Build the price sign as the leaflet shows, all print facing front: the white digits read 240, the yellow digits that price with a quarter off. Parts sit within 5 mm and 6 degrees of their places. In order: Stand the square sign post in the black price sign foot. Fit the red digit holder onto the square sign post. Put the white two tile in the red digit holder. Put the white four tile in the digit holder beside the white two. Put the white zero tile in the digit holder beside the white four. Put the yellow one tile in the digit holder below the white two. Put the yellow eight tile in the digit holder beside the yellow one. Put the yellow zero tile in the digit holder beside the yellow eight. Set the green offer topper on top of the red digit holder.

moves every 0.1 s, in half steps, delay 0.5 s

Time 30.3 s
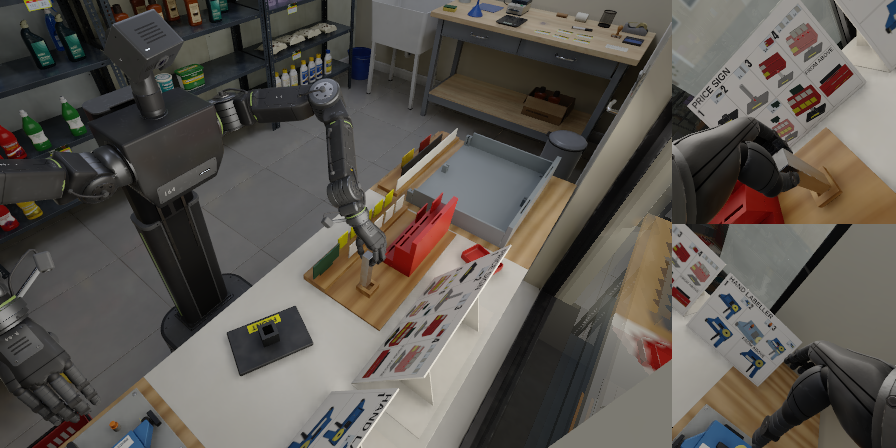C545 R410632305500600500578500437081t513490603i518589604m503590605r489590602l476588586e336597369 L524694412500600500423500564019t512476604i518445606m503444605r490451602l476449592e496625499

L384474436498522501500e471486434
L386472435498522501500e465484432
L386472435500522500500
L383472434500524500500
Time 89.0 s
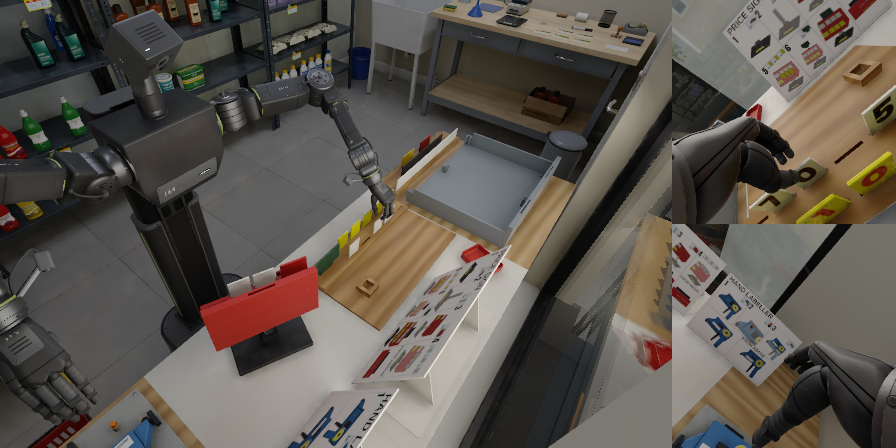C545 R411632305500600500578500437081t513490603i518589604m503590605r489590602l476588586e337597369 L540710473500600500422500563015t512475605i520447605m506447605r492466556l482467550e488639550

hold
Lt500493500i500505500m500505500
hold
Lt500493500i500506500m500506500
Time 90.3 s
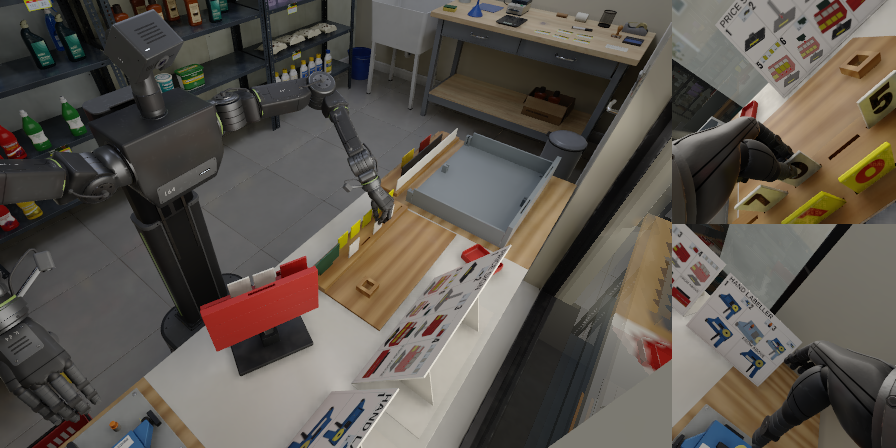C545 R411632305500600500578500437081t513490603i518589604m503590605r489590602l476588586e337597369 L540715472500600500422500563001t512468606i520455606m506454606r492466556l482467550e489640548

L460438470500504500500
L436440450500506500500r500500498l500500498
L416442430500508500500e512478477
L406442421500510500500e516474467
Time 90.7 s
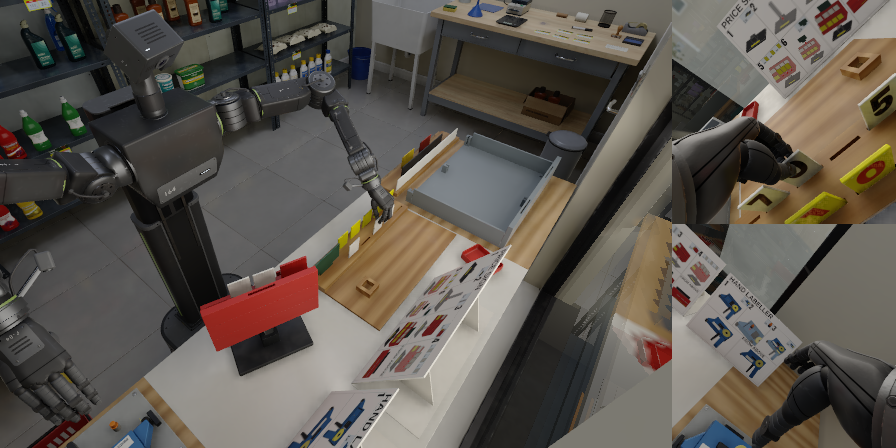C545 R411632305500600500578500437081t513490603i518589604m503590605r489590602l476588586e337597369 L540713472500600500422500563000t512466605i520454606m506454605r492466553l483467548e489640549

L400442418500510500500r500500498l500499498e519470459
L400444418500510500500e521470449
L401442415501510502500
L403444414501510502500r499499499l500499499
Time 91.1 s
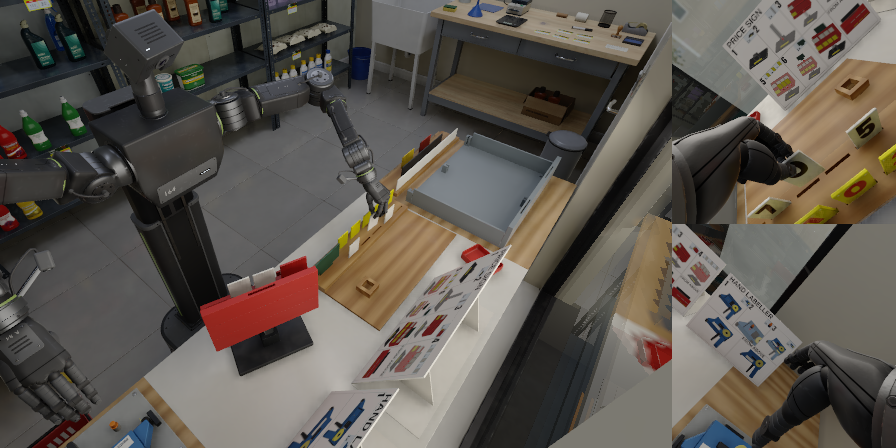C545 R411632306500600500578500437081t513490603i518589604m503590605r489590602l476588586e337597369 L533703467500600500424500565000t512466605i521455606m506454605r492466551l483467546e488638550

L404444411500510500500
L404444411500510500500e518460409
L406444411499510498500e514456404
L407444410499510498500t502489496m499506497r500499499l500499500e508454396
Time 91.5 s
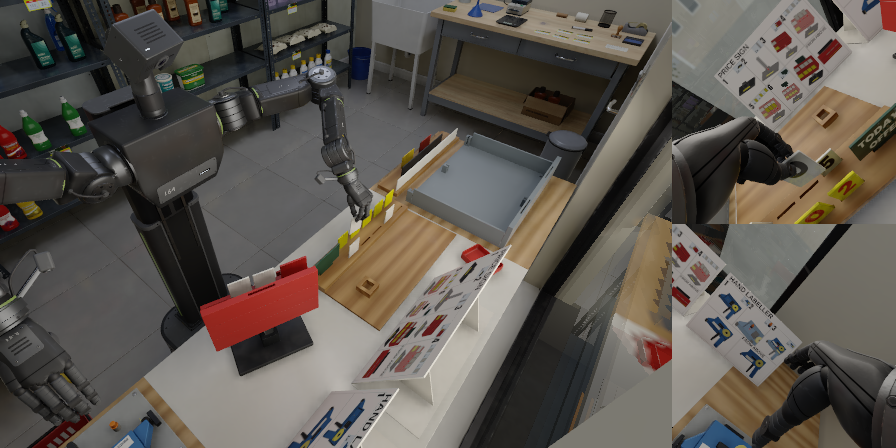C545 R411632305500600500578500437081t513490603i518589604m503590605r489590602l476588586e337597369 L518693453501600500427501569000t512466605i521455606m506454606r492467549l482466544e491634544

L408446407499510498500e502456392
L409446405497510499500e495460384
L411448404497510499500e486458386
L411448404497510499500e478458387
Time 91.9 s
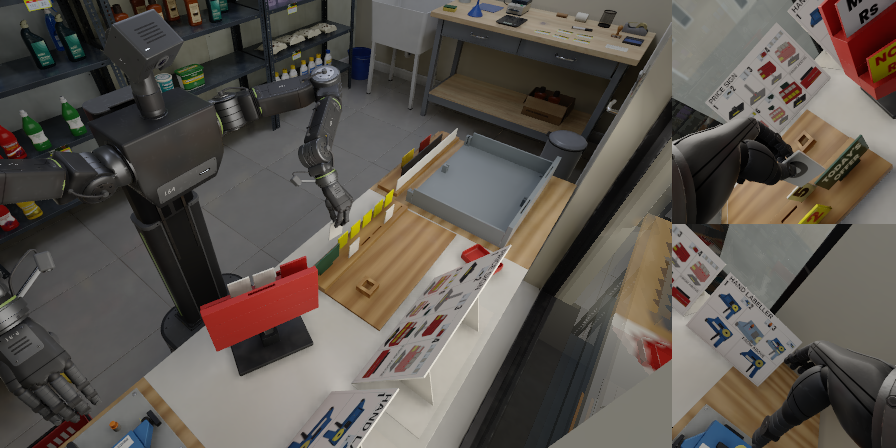C545 R411632305500600500578500437081t513490603i518589604m503590605r489590602l476588586e337597369 L502684438501600501431500572000t512466605i521455606m506454606r491466548l482465543e495628531

L411448404499510498500
L409450405499510498500e459454389
L409450405500512500500e448448392
L408452407501510502500e440452395
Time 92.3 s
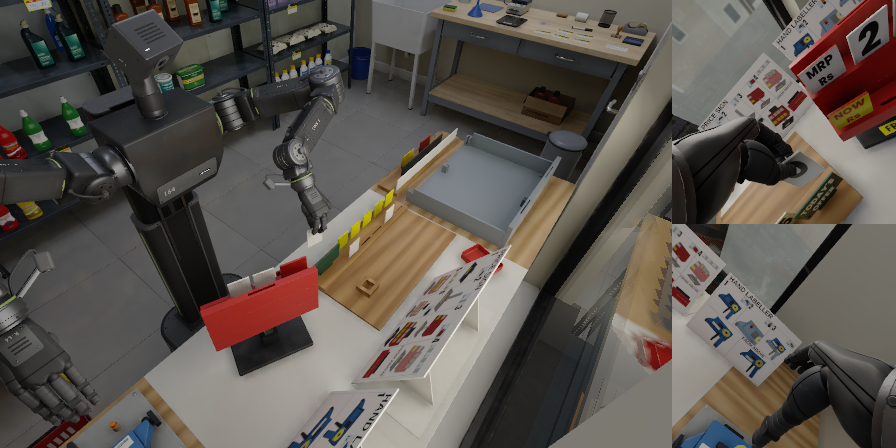C545 R410632305500600500578500437081t513490603i518589604m503590605r489590602l476588586e336597369 L488675422502600500435501576000t512467605i521455606m506454605r492465547l482465543e496621514

L408452407502510504500e437466399
L408452407502510505500e436480399
L408454407502510505500e432490401
L407456408502510505500e420488404
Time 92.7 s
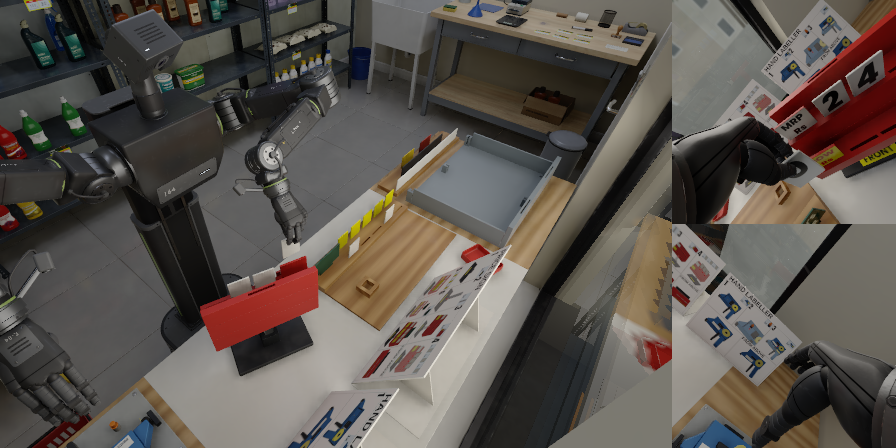C545 R410632305500600500578500437081t513490603i518589604m503590605r489590602l476588586e336597369 L473667405503600500440502580000t512467605i521455606m505454605r492465547l482465543e492613495

L406458406502510505500e413490407
L406456406502510505500e405498409
L418474418497508503500e418506425
L440504444487506495500e449516450
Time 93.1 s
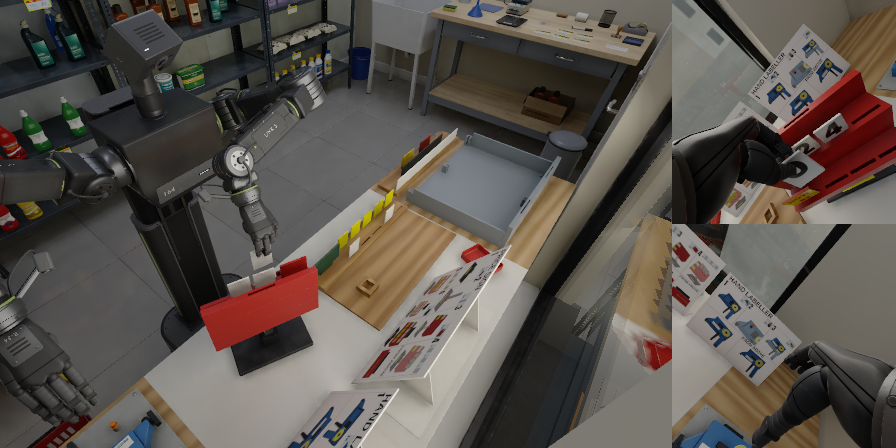C545 R410632305500600500578500437081t513490603i518589604m503590605r489590602l476588586e336597369 L458659389501600502444499583000t512467605i521455606m505454605r492465547l482465543e482606477

L463530471479504492500e486526473
L483542492479502492500e512536488
L496540502484502494500e520540491
L500538504e520544491
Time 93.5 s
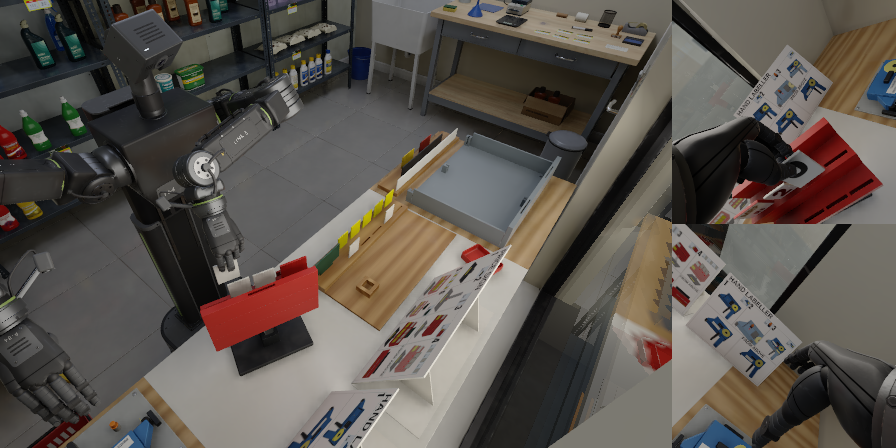C545 R410632305500600500578500437081t513490603i518589604m503590605r489590602l476588586e336597369 L443652373498600505449495586000t512467605i521455606m505454605r492465547l482465543e468605461

L499528503
L499518503
L499506503i498506498r500499500
hold
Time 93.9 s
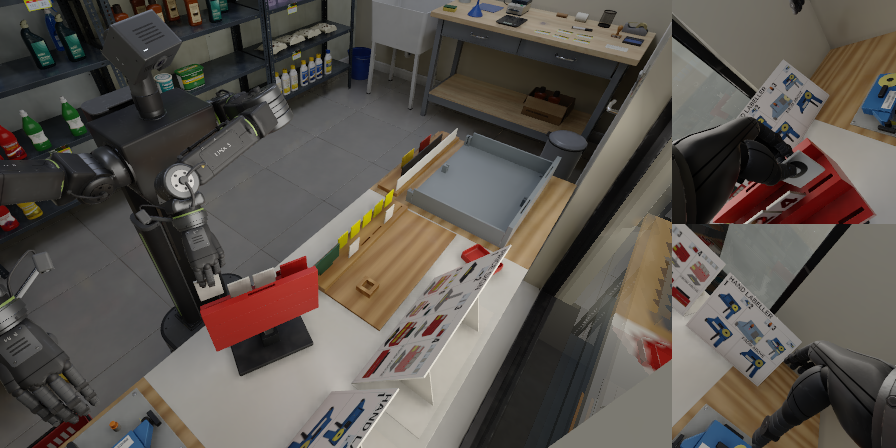C545 R410632305500600500578500437081t513490603i518589604m503590605r489590602l476588586e337597369 L437657366502600496451504587000t512467605i521455606m505454605r492465547l482465543e463608455

hold
hold
hold
L500498504
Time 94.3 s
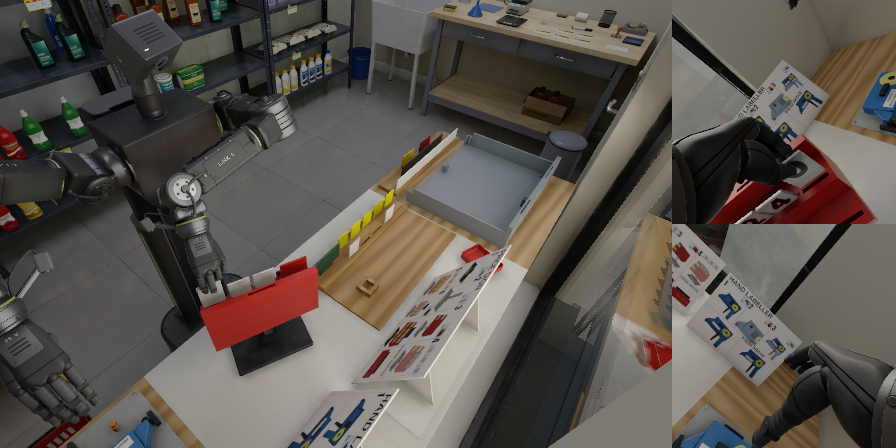C545 R410632305500600500578500437081t513490603i518589604m503590605r489590602l476588586e336597369 L437661366503600494451507587000t512467605i521455606m505454605r492465547l482465543e465613454

L501498506
hold
hold
hold
hold
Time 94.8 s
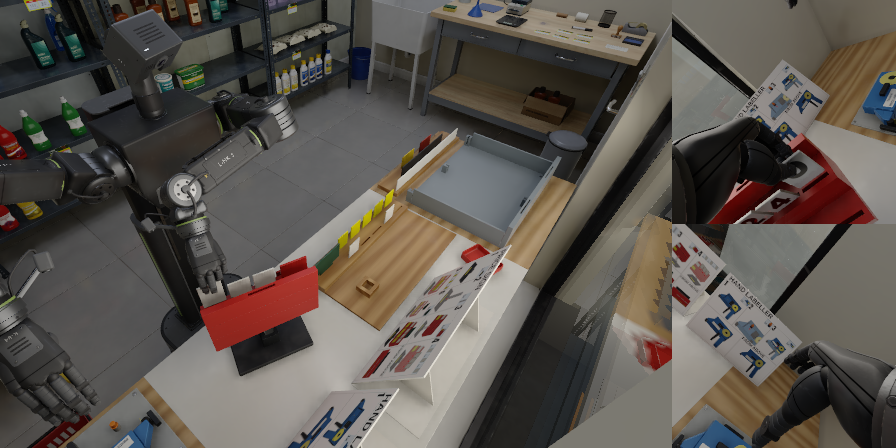C545 R410632305500600500578500437081t513490603i518589604m503590605r489590602l476588586e336597369 L437662366503600494451507587000t512467605i520455606m505454605r492464547l482465543e466613454

L500502504
L499506507
L499510507
L499512507
L500512504
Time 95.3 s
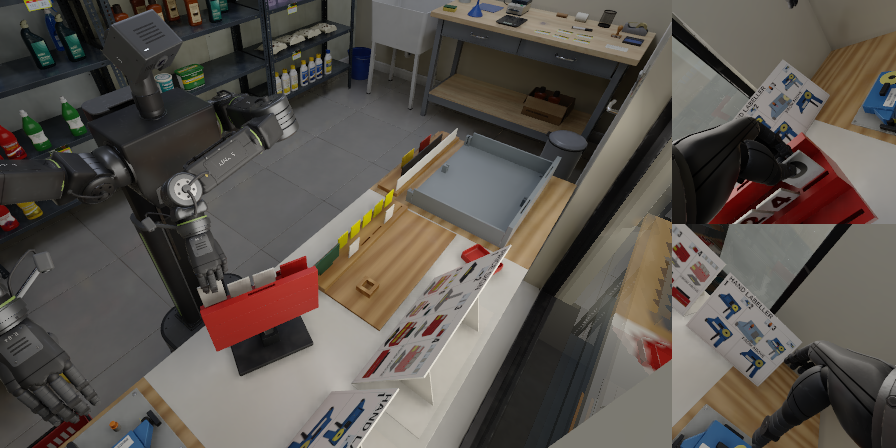C545 R410632305500600500578500437081t513490603i518589604m503590605r489590602l476588586e336597369 L437661367503600494451507587000t512467605i520455606m505454605r492464547l482465543e466613455

L500512504
L499508503
L499504503
hold
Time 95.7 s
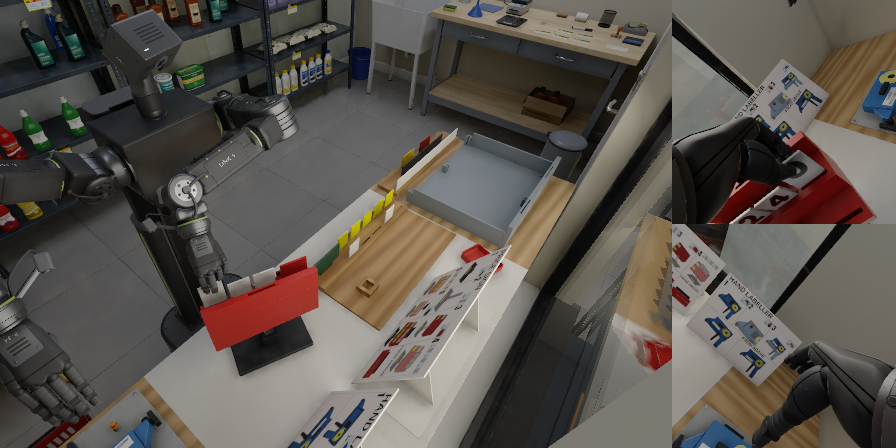C545 R410632305500600500578500437081t513490603i518589604m503590605r489590602l476588586e336597369 L437663367503600494451507587000t512467605i520455606m505454605r492464547l482465543e466614455

hold
L500512504498500501500e507520497
L500522504498502501500e514536496
L501528506e514538496
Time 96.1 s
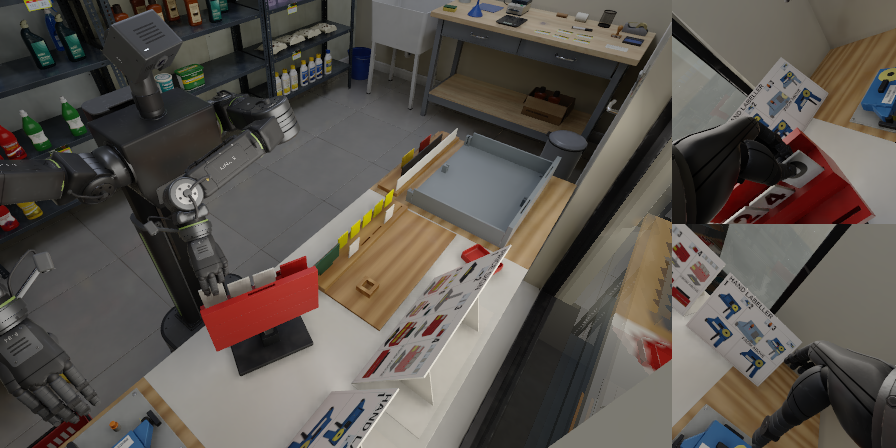C545 R410632305500600500578500437081t513490603i518589604m503590605r489590602l476588586e336597369 L437665367503600494451507587000t512467605i520455606m505454605r492464547l482465543e466615454

L500522504
L500514504
hold
hold
Lt501490497i498507497m500505498
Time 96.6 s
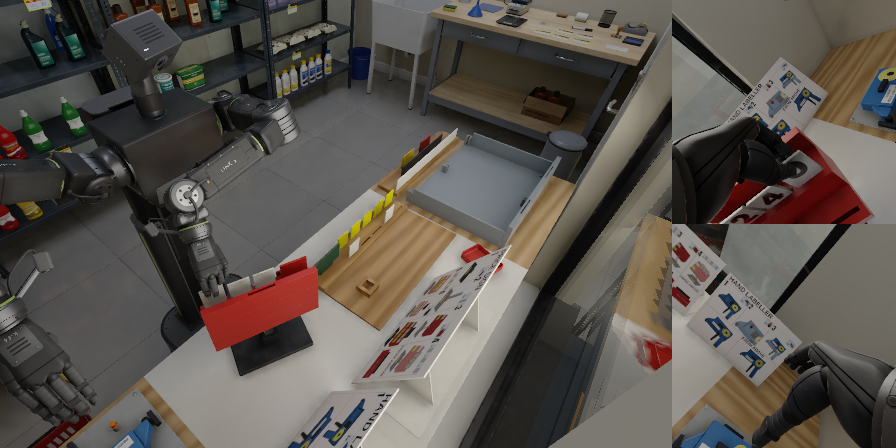C545 R410632305500600500578500437081t513490603i518589604m503590605r489590602l476588586e336597369 L437666367503600493451507587000t512467605i520455606m505454605r492464547l482465543e467617454

hold
hold
Lt501494498i500503499m499502499
Lt500499500i501500500m499500500
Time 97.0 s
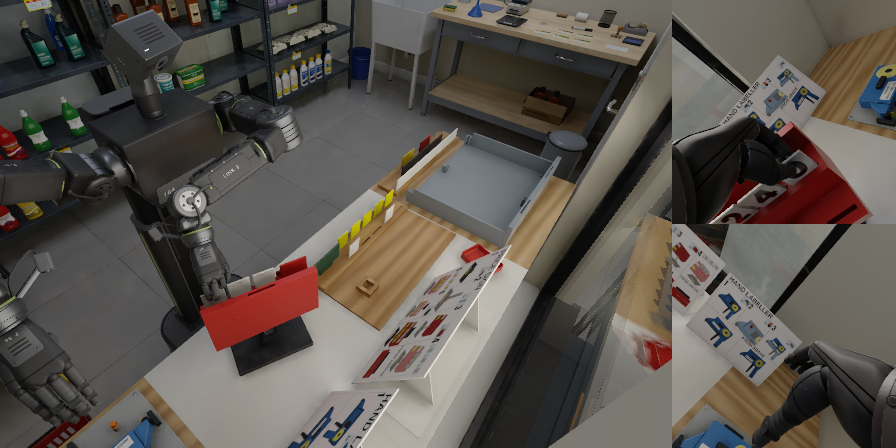C545 R410632305500600500578500437081t513490603i518589604m503590605r489590602l476588586e336597369 L437670367503600493452507587000t512467605i520455606m505454605r492464547l482465543e468620454

Lt500501500i500499500m500499500
Lt500501500i500498500m500498500
Lt500502500i500497500m500497500
Lt500502500i500497500m500497500
Lt500505499i500495500m500496500r500500501l500502502
Lt501504499r500502505l500501502
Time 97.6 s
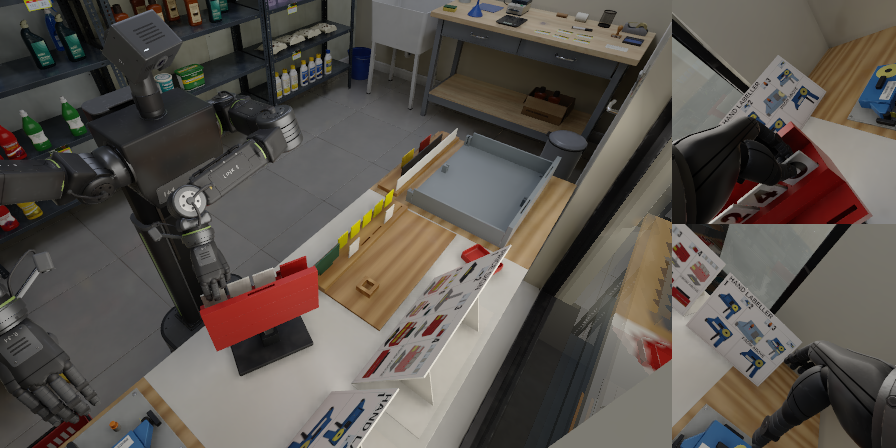C545 R410632305500600500578500437081t513490603i518589604m503590605r489590602l476588586e337597369 L437670367503600493452507587001t512468605i520454606m505454605r492464547l482465543e468620454

Lt501502499r500501504l500502504
hold
L499488503r500500502
L499468503l500500501
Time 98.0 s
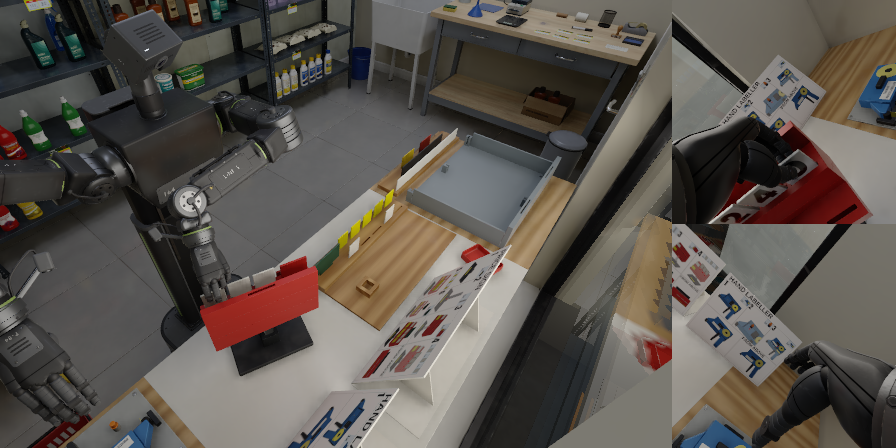C545 R410632305500600500578500437081t513490603i518589604m503590605r489590602l476588586e337597369 L437670367503600493452507587007t512470605i520451606m505451605r492464547l482465543e469620454

L504454514r500500502l501500501
L515454533501498502500r500500502l501500501
L528472562501496502500l500500501e533464544
L542496591503494503500l500500501e543446568
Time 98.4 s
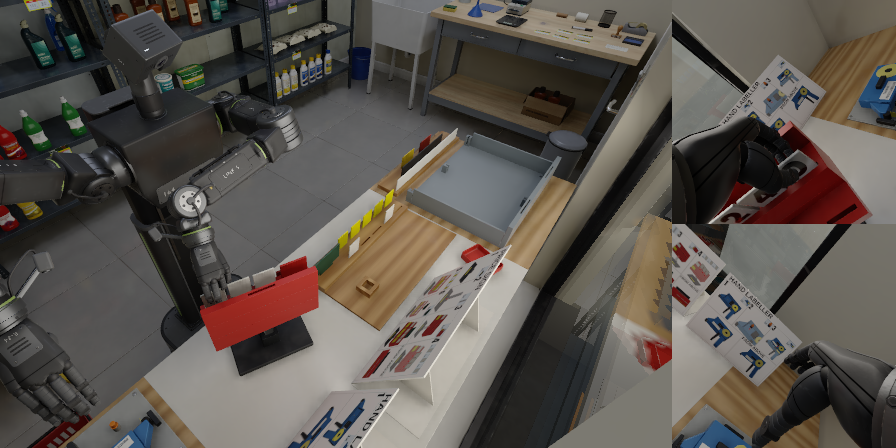C545 R410632305500600500578500437081t513490603i518589604m503590605r489590602l476588586e336597369 L437670367503600493452507587012t513473604i520448606m506448605r492465551l482467547e469620454

L553518614503492503500i500501500r500500501l500500501e549440585
L559528627506490504500l500500501e557458593
L563532632506488504500r500501501e561482598
L564534629509488505500e561498598
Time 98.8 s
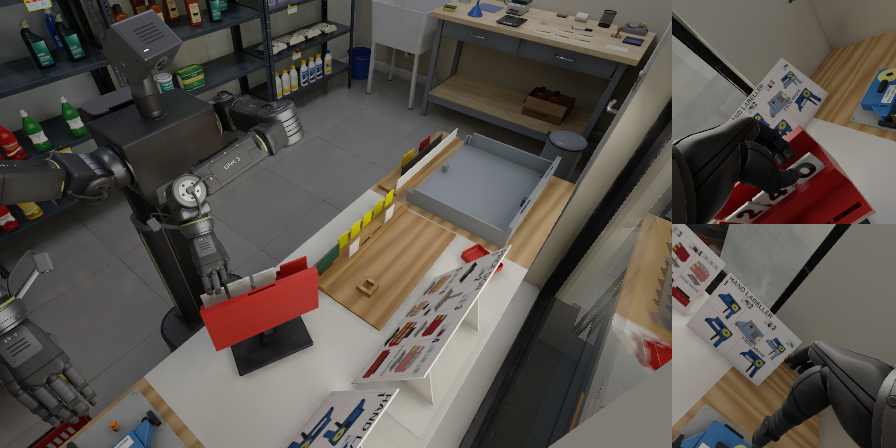C545 R410632305500600500578500437081t513490603i518589604m503590605r489590602l476588586e336597369 L438663370502600493452507587012t513473604i520448606m506448605r492465554l482467548e469618455

L569538627508490503500l501500501
L574540622508490503500
L579542618504490500500
L582544615501488497500e546530618
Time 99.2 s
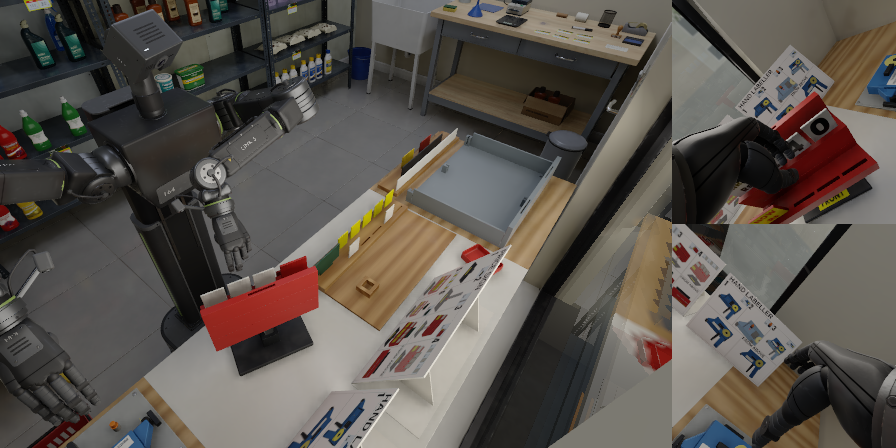C545 R410632305500600500578500437081t513490603i518589604m503590605r489590602l476588586e336597369 L446666387501600494448506585012t513473604i520449606m506448605r492466555l482467549e477609468

L586546610498488495500e536532620
L589550607495490494500
L592550604494490492500
L594552598494490492500
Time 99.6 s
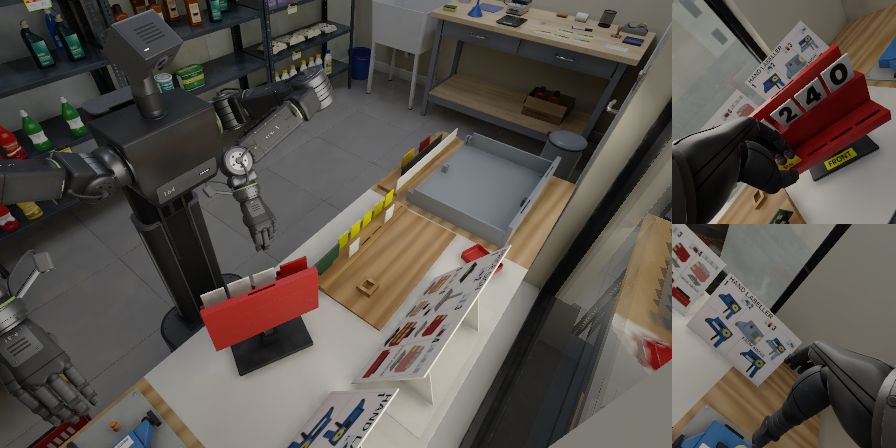C545 R410632305500600500578500438081t513490603i518589604m503590605r489590602l476588586e336597369 L458672408500600497443502582011t513473604i520449606m506448605r492466555l482467550e488610486

L598550597493490490500
L599550594493490490500
L601548595496488491500
L601546593500488496500
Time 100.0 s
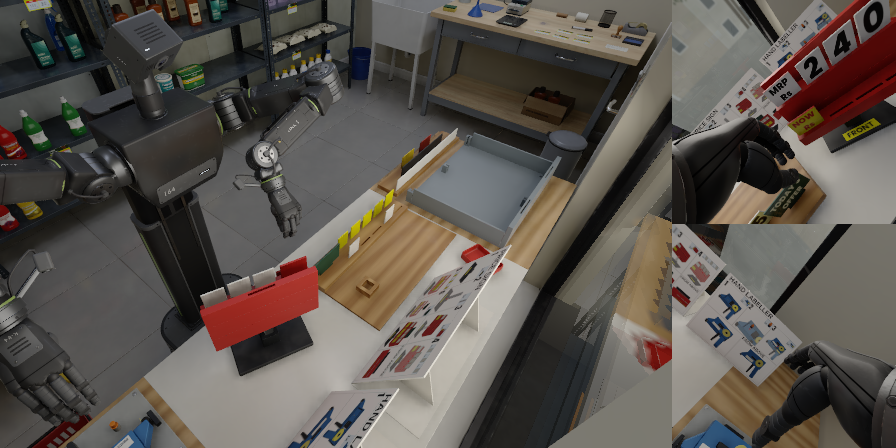C545 R410632305500600500578500438081t513490603i518589604m503590605r489590602l476588586e336597369 L472679425502600495438505578011t513473604i520449606m506448605r492466555l482467550e494615506

L602544592505488502500
L604542592509488511500
L607538593514488516500
L607534593514488518500
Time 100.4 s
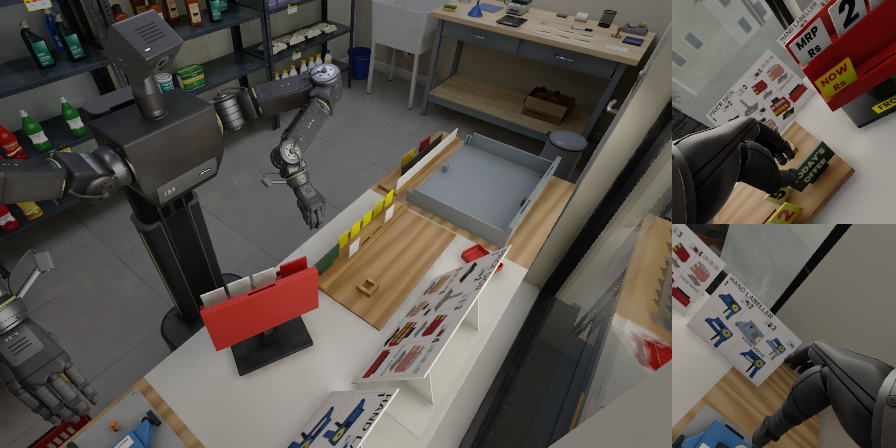C545 R411632305500600500578500438081t513490603i518589604m503590605r489590602l476588586e336597369 L488688441508599491434512574011t513473604i520449606m506448605r492466556l482467550e495626529

L607532593516488517500
L606530591516488517500
L596528584516490517500
L578524568513492514500
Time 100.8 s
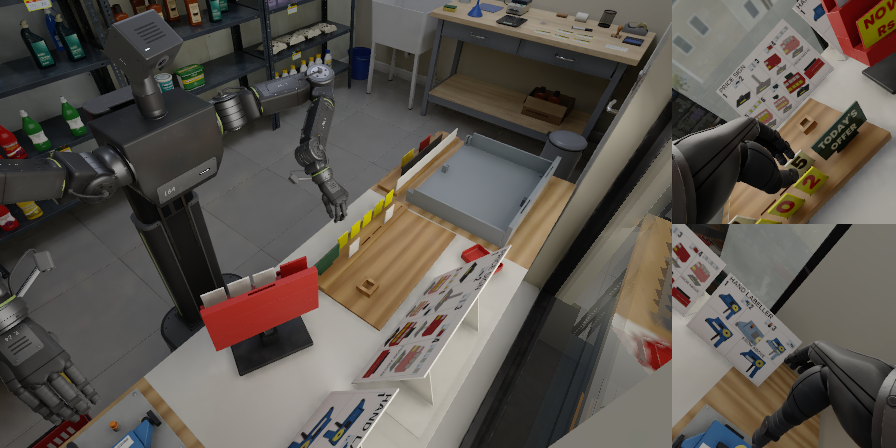C545 R410632305500600500578500437081t513490603i518589604m503590605r489590602l476588586e337597369 L505695456506600495429508570011t513473604i520449606m506448605r492466555l482467550e490634547

L555524550509494509500
L530526528506496504500
L513522514
L502514505
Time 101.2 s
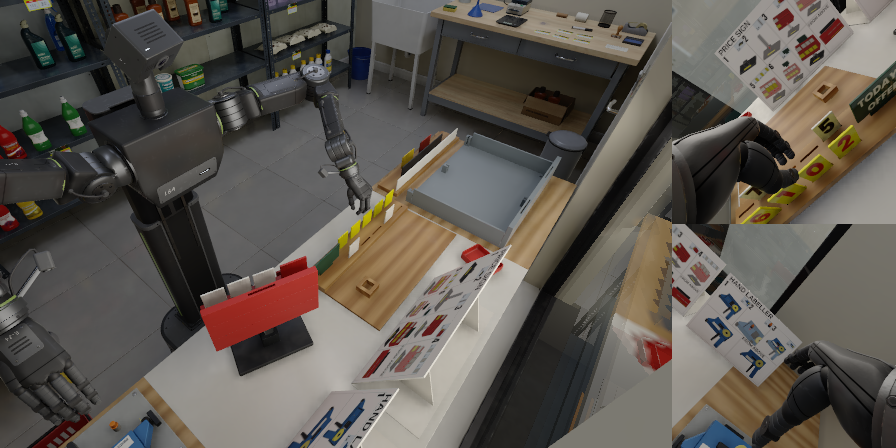C545 R411632305500600500578500437081t513490603i518589604m503590605r489590602l476588586e337597369 L522701472495600504425494565011t513473604i520449606m506448605r492466556l482467550e485637555

hold
L498500501500500500500
hold
L498498501
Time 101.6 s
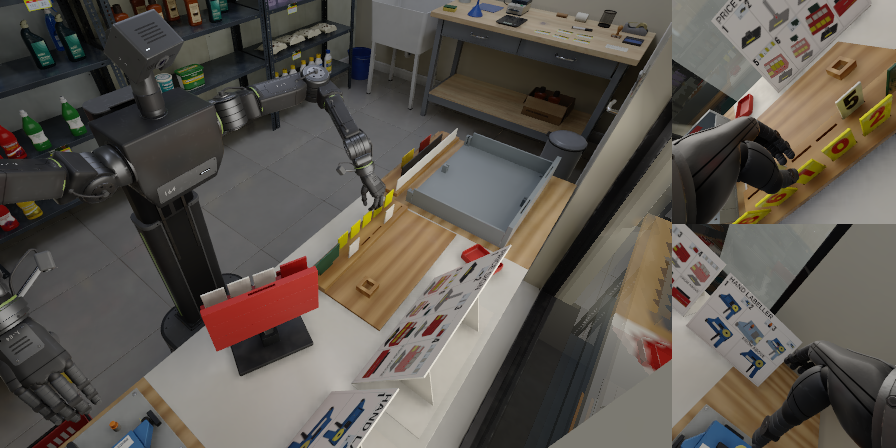C545 R411632305500600500578500437081t513490603i518589604m503590605r489590602l476588586e337597369 L531706480489599508423486563011t513473604i520449606m506448605r492466556l482467550e485638556

L498502501t500502500i500498500m500498500
L498516501
L497530499500502500500
L496540500
L497540499
L499528503
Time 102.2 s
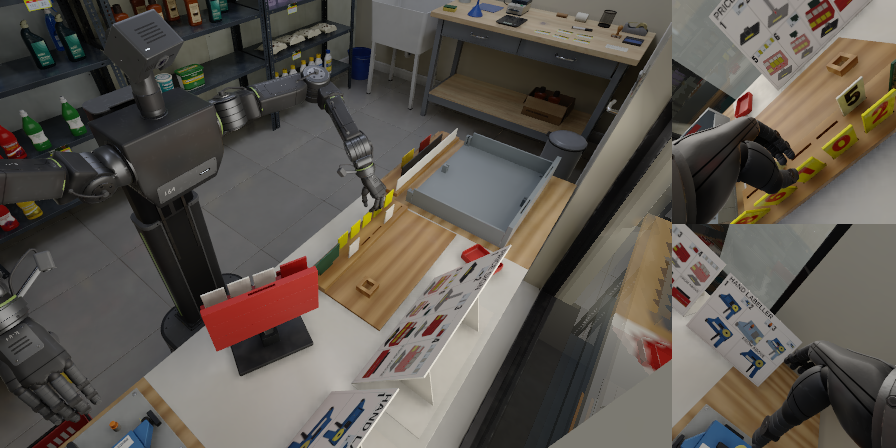C545 R411632305500600500578500437081t513490603i518589604m503590605r489590602l476588586e337597369 L532707480489599509423486562011t513473604i520449606m506448605r492466555l482467550e485638555

L499514503
hold
hold
hold
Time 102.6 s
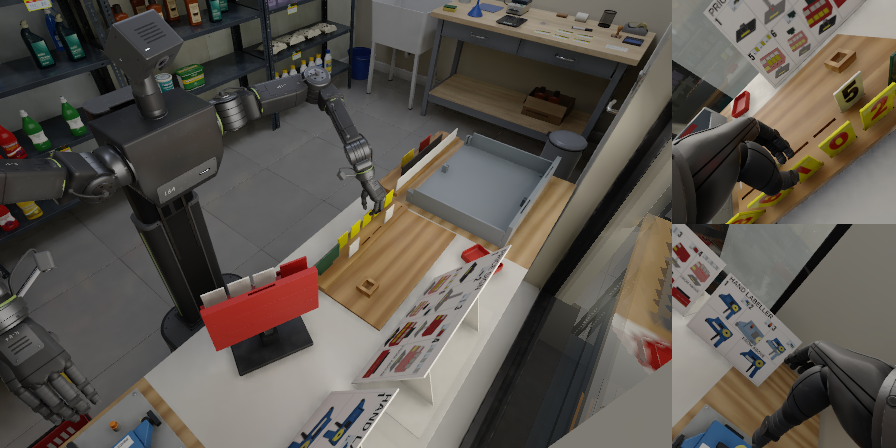C545 R411632305500600500578500437081t513490603i518589604m503590605r489590602l476588586e337597369 L531711480489599509424486563015t513475604i520447606m506446605r492466555l482467550e486639554

hold
hold
L497498499
hold
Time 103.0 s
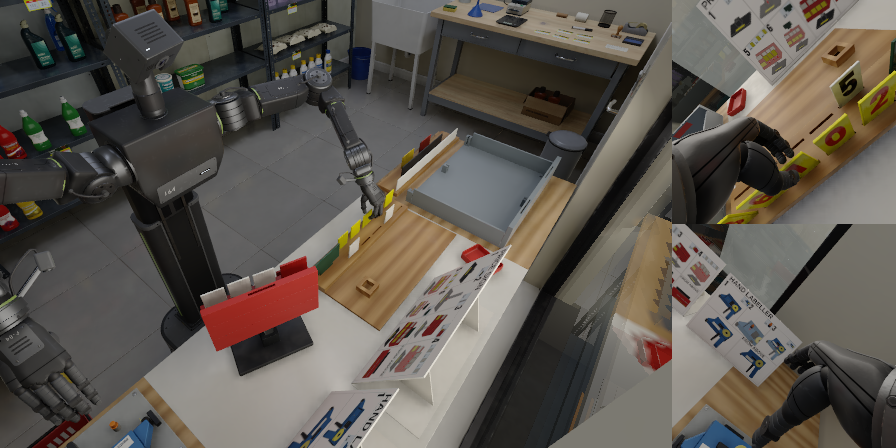C545 R411632305500600500578500437081t513490603i518589604m503590605r489590602l476588586e337597369 L531714480489599509424486563015t513475604i520447606m506446605r492466556l482467550e486640553

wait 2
Lt500498500i500504500m500503500
Lt500496500i500506500m500505500
Li500506500m500505500
Lt500496501i500506500m500506500
Lt500496501i500506500m500506500
Lt500496500m500506500
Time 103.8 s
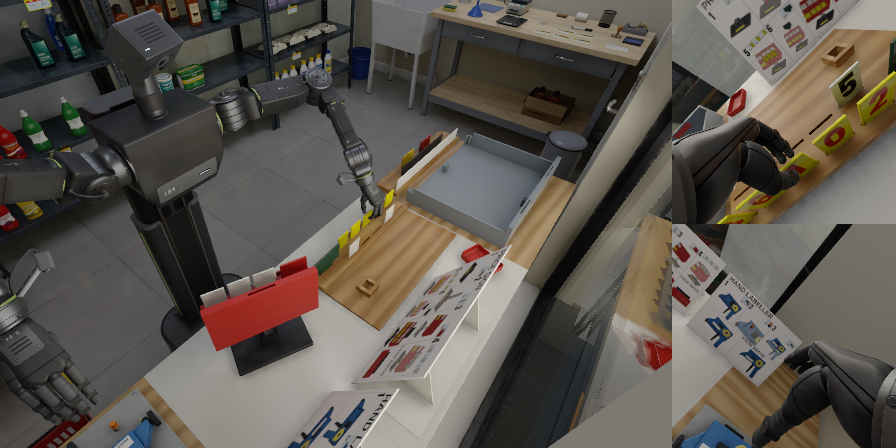C545 R411632305500600500578500437081t513490603i518589604m503590605r489590602l476588586e337597369 L531714479489599509424486563015t513475604i520447606m506446605r492466555l482467550e486640553

L498496501t500495499
L498480501t500493498i499504499m499502499l500500499
L496460500t501489496i498506498m499503497r500500498l500500498
L479446496500502500500t501488496
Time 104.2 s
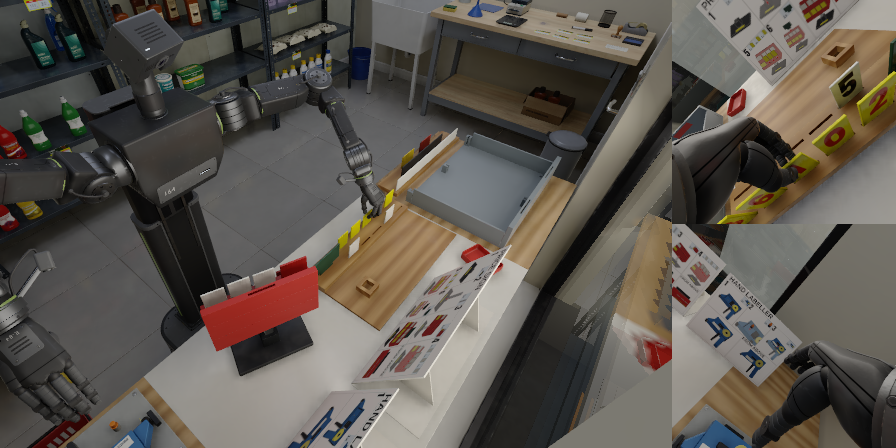C545 R411632305500600500578500437081t513490603i518589604m503590605r489590602l476588586e337597369 L531714479489599509424486563006t513471604i520453606m506452606r492466555l482467550e486640553

L456442489500504500500t501488496i498507497m500505497r500500497l501500498
L420448478500510500500m500506498l501500498
L394454468500514500500r500500498
L379456453499516503500
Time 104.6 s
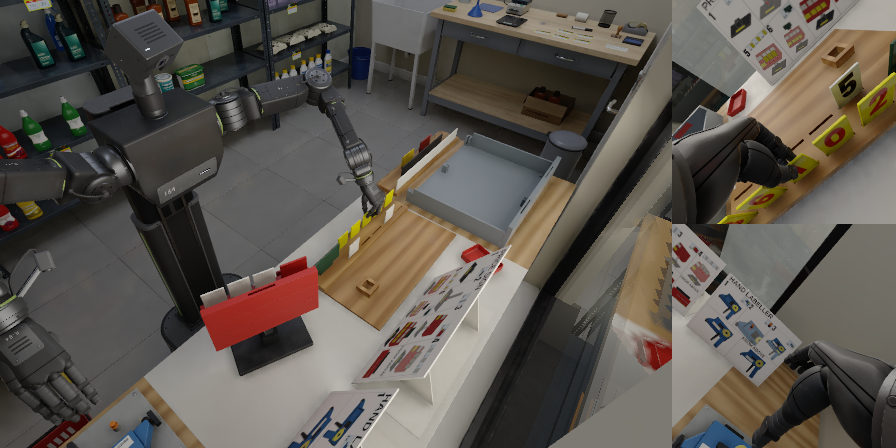C545 R411632305500600500578500437081t513490603i518589604m503590605r489590602l476588586e337597369 L531714479489599509424486563001t513470605i521456606m506456606r492466555l482467550e486639553

L375456440499516503500m499506497r500500498l500500498e513484479
L383456423497516497500e527474457
L392454410492514492500e536466438
L404454398488514488500r500500498l500500498
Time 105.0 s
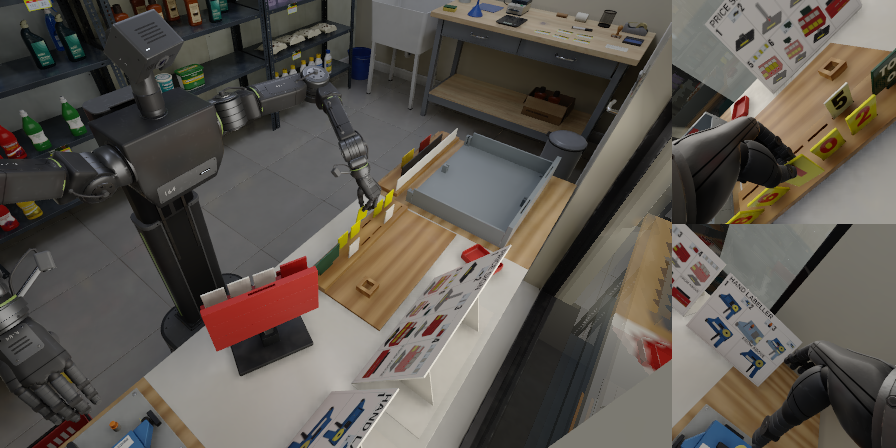C545 R411632305500600500578500437081t513490603i518589604m503590605r489590602l476588586e337597369 L526705478490599509425486565000t512468605i520457606m506455605r492467553l483467547e484639556

L414452390487512486500
L420452384485512485500
L423452381485512485500e538456374
L426452382485512485500t502488496r500499499l500499499
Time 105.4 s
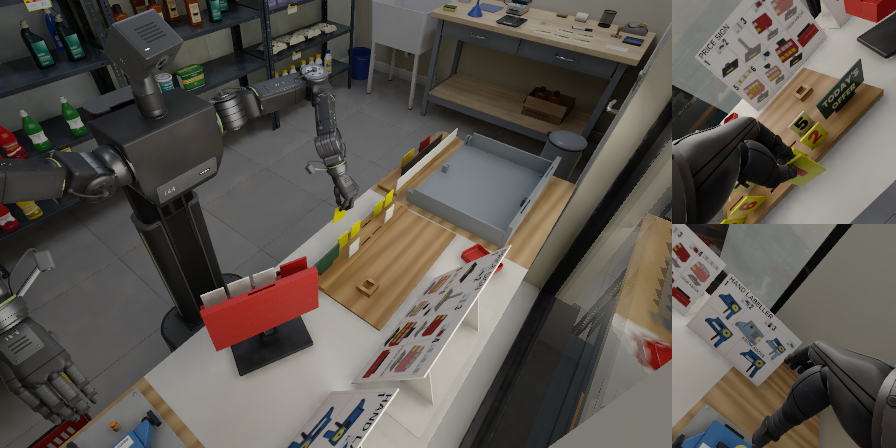C545 R411632305500600500578500437081t513490603i518589604m503590605r489590602l476588586e337597369 L506698468491599509431487571000t512468605i520457606m505456606r492467551l483467545e485637555

L426452382486512484500
L426452382491512491500
L426452382497512499500e493458356
L426450382503512507500i498506498r499499499l500499500
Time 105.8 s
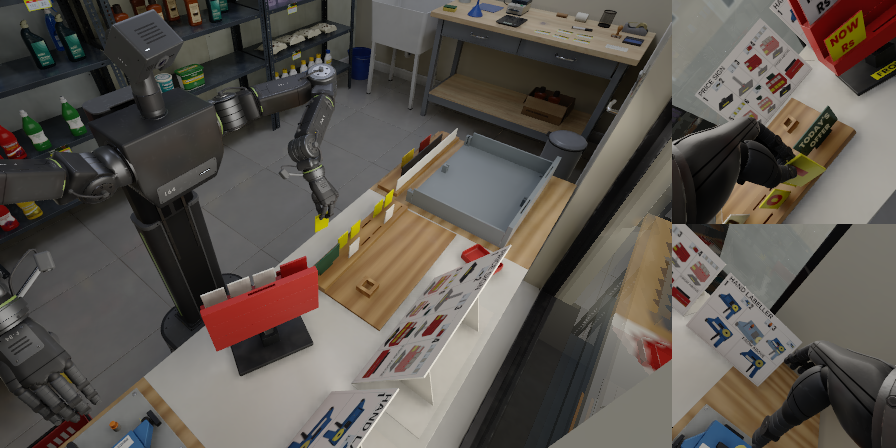C545 R411632305500600500578500437081t513490603i518589604m503590605r489590602l476588586e337597369 L492690450499600504435497576000t512468605i520457606m505456606r492467549l482467544e492631540

L424450383507512510500
L423450385507510510500
L422450388507512510500e457472379
L426458393504512509500r500499500e453480390
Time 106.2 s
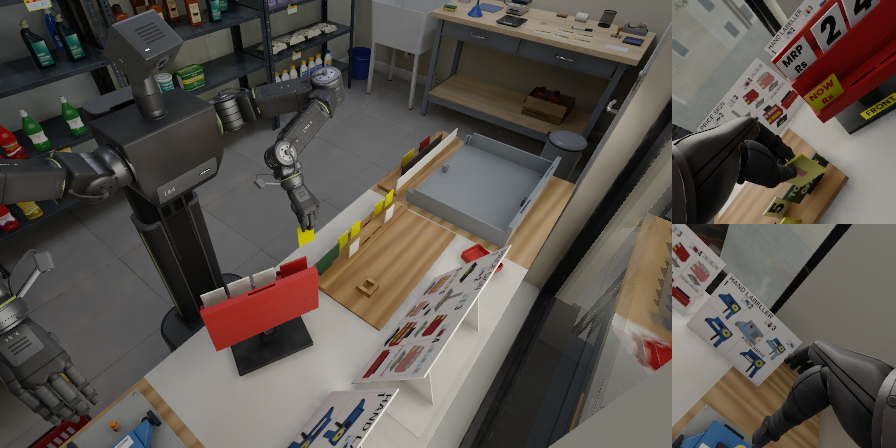C545 R410632305500600500578500437081t513490603i518589604m503590605r489590602l476588586e337597369 L481682430508600496441508580000t512468605i520457606m505456606r492466548l482466543e497624517

L433470403499510507500e455490404
L453498433486508498500e472504438
L476522465474504490500
L491536491470502487500
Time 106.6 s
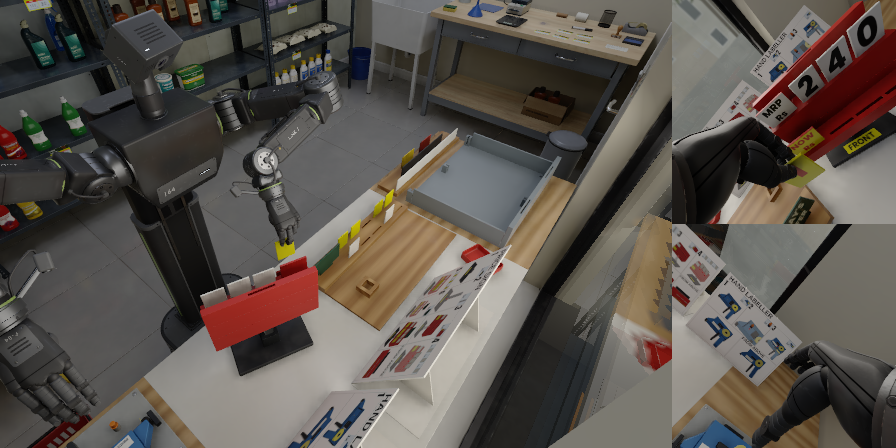C545 R410632305500600500578500437081t513490603i518589604m503590605r489590602l476588586e336597369 L469675410504600500446502584000t512468605i520457606m505456606r491465547l482465543e493617495

L499538503475500489500
L500536504484500494500
L499534503
L498524501
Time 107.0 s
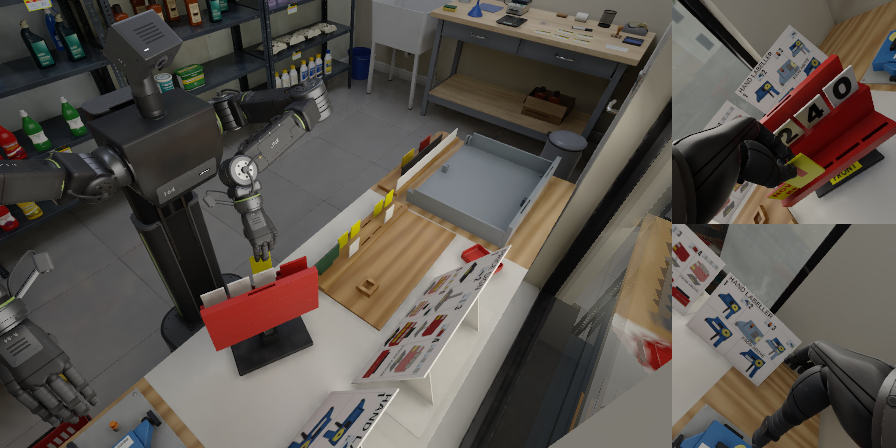C545 R410632305500600500578500437081t513490603i518589604m503590605r489590602l476588586e336597369 L457669393500600500451500587000t512468605i520457606m505456606r491464547l482465543e486615478

L499512503
hold
hold
hold
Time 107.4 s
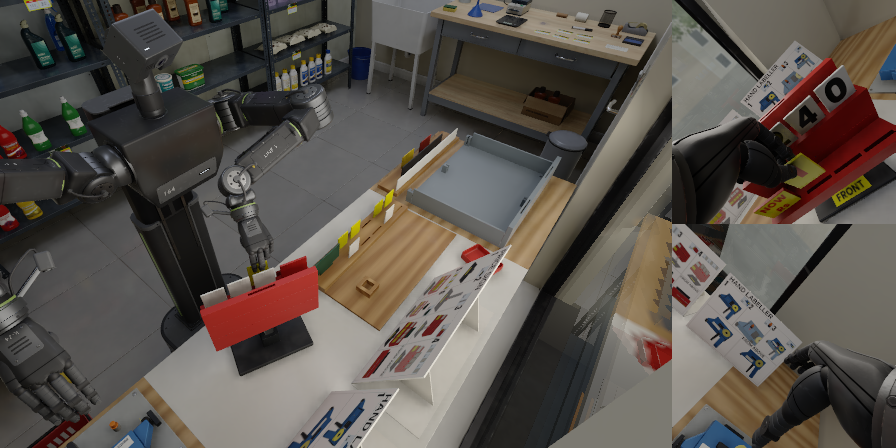C545 R411632305500600500578500437081t513490603i518589604m503590605r489590602l476588586e336597369 L457675391507599486452515586000t512468605i520457606m505456606r491464547l482465543e487619477

hold
hold
hold
L502498504
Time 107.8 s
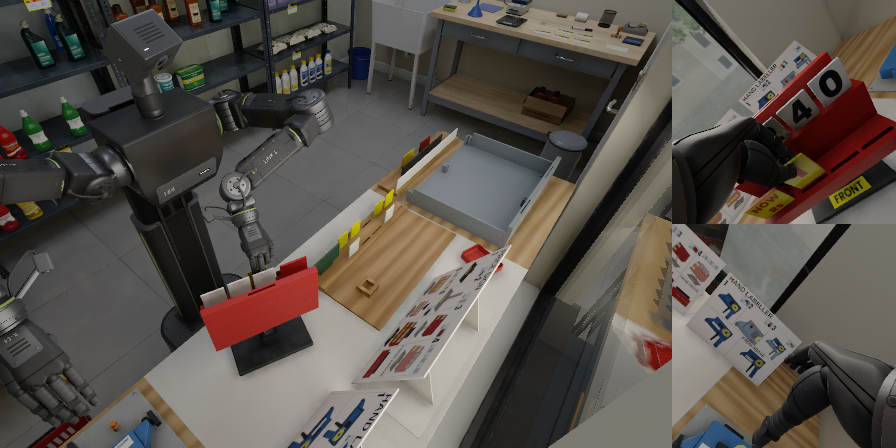C545 R410632305500600500578500437081t513490603i518589604m503590605r489590602l476588586e336597369 L456679391507599485452516586000t512468605i520457606m505456606r491464547l482465543e487621476

hold
hold
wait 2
L500500504
L501504508
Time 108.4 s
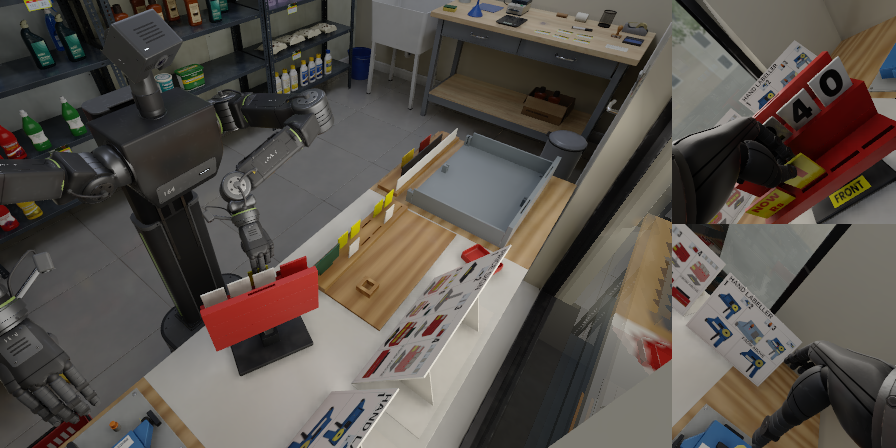C545 R410632305500600500578500437081t513490603i518589604m503590605r489590602l476588586e336597369 L457679391507599485452516586000t512468605i520457606m505456606r491464547l482465543e488621476

L501508508
L501510506
L499512503
L499514503
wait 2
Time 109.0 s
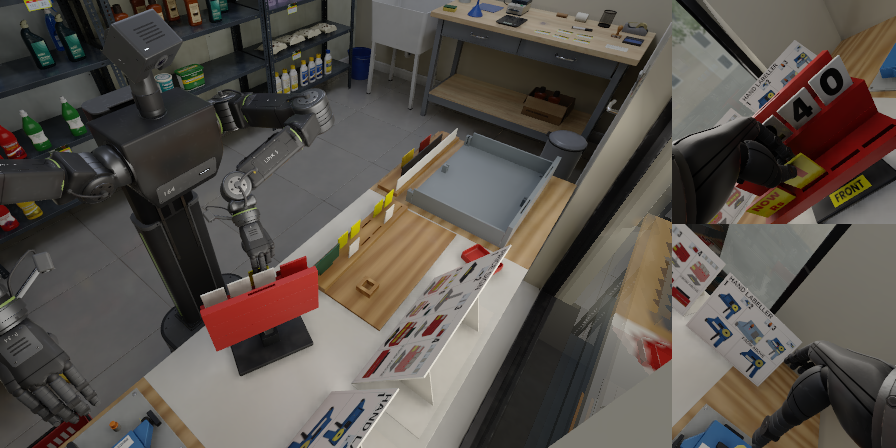C545 R410632305500600500578500437081t513490603i518589604m503590605r489590602l476588586e336597369 L457679391507599485452516586000t512468605i520457606m505456606r491464547l482465543e488621477

hold
hold
L503506501495498498500e499502498
L504514498490500498500t503489497m500507497
